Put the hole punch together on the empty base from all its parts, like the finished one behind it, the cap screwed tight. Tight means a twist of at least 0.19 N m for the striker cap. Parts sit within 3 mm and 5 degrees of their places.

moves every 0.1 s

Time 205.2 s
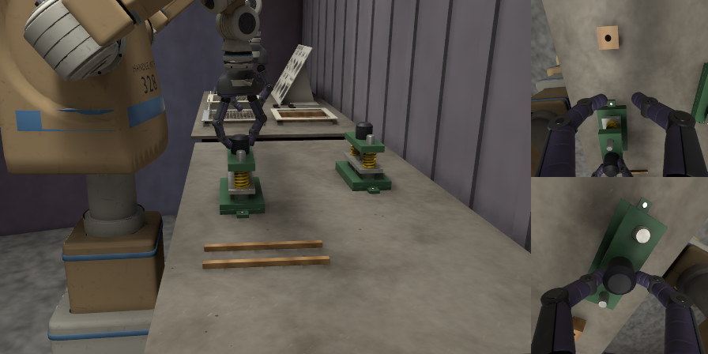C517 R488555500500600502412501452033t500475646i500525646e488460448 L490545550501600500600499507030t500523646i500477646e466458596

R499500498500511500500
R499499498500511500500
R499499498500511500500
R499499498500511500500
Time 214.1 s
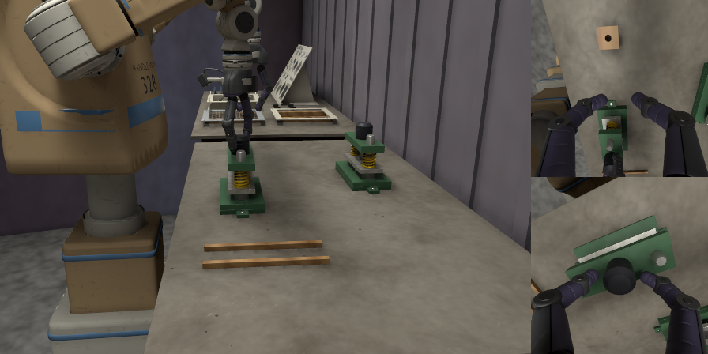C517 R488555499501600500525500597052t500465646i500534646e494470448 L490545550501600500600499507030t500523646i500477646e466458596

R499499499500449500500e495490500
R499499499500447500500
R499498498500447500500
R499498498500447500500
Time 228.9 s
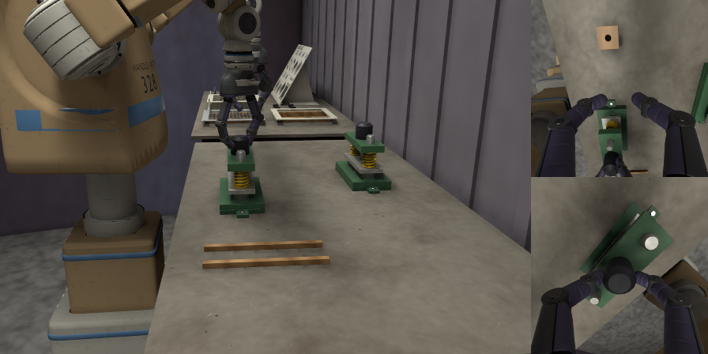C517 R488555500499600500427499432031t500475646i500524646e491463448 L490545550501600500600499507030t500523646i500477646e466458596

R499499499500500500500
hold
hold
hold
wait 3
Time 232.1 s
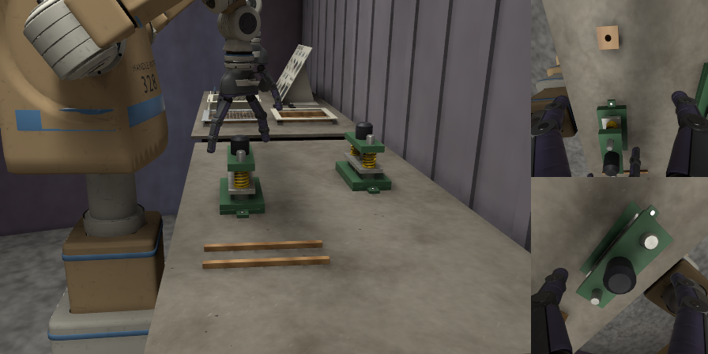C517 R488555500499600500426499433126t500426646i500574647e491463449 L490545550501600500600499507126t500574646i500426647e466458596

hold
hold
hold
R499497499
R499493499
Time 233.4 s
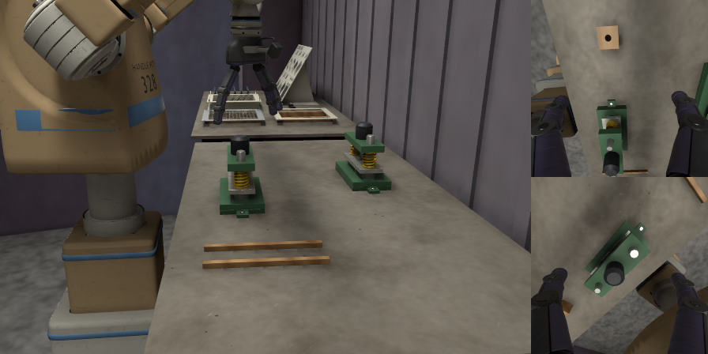C517 R493539491499600501429500430126t500425646i500574647e488454438 L491545550501600500600499507126t500574646i500426647e466458596

R515489472500496500500
R516489472500496500500
R516490474500496499500
R517490473500496499500
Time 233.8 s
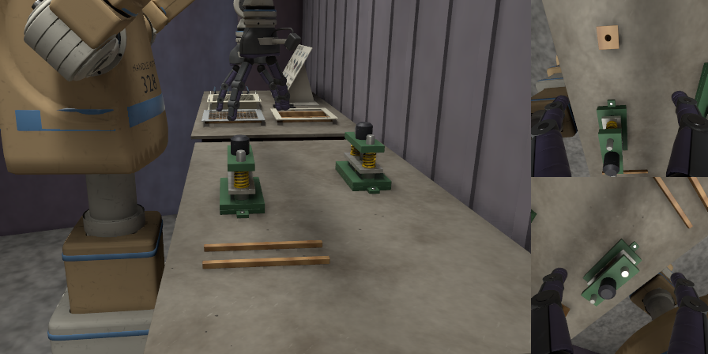C517 R499534480500600501433501425126t500425646i500574647e488452427 L491545550501600500600499507126t500574646i500426647e466458596

R515491474499497500500
R513491477499497500500
R510493483e495495489
R506495489500498499500
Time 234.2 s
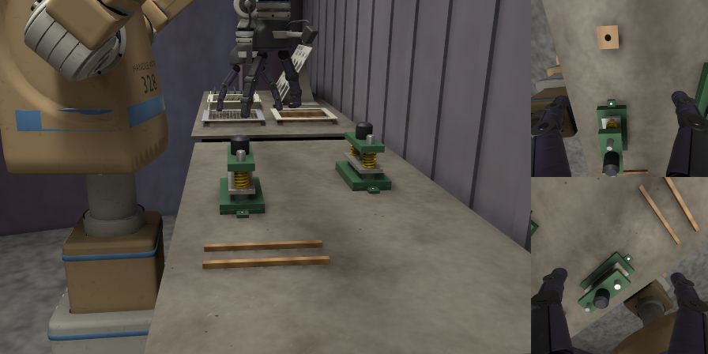C517 R505532472499600501436500423126t500425646i500574647e486450420 L491545550501600500600499507126t500574646i500426647e466458596

R502497493
hold
hold
hold
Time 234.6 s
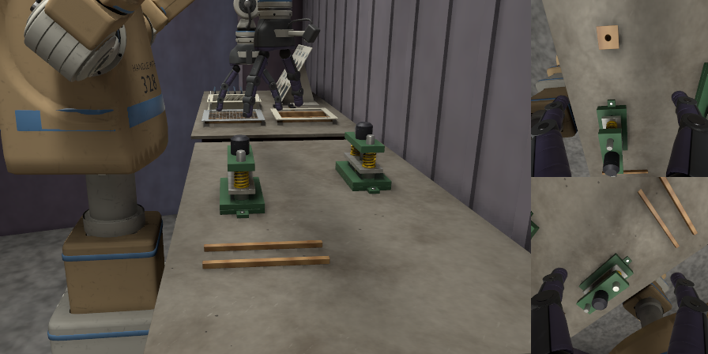C517 R505531471500600501437501423126t500425646i500574647e486450418 L491545550501600500600499507126t500574646i500426647e466458596

hold
hold
hold
hold
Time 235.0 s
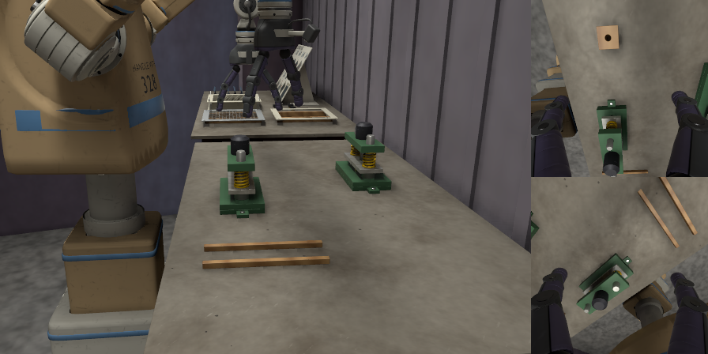C517 R505531471500600501437501423126t500425646i500574647e486450418 L491545550501600500600499507126t500574646i500426647e466458596

hold
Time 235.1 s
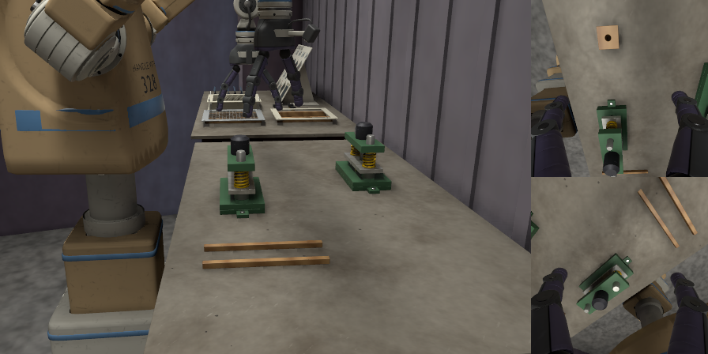C517 R505531471500600501437501423126t500425646i500574647e486450418 L491545550501600500600499507126t500574646i500426647e466458596

hold
hold
hold
hold
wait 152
done
